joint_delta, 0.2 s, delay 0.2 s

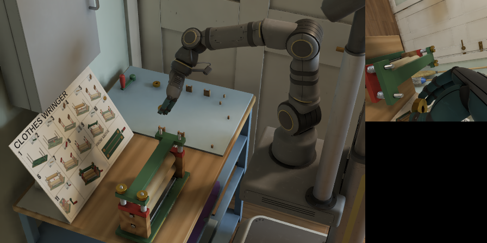R joints 35 -5 38 112 51 62 -127, 431 145 252, 43 9 -90, -19 98 1, 22, tips 13 21 104, 18 54 105, 3 56 105. Torso joints 428. Base. Camera -86 1260 1249, 29 -70 -65, -93 -37 -1

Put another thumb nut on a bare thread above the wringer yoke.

R456636528446421518410485t501516496i499492497m500494498 B500500500
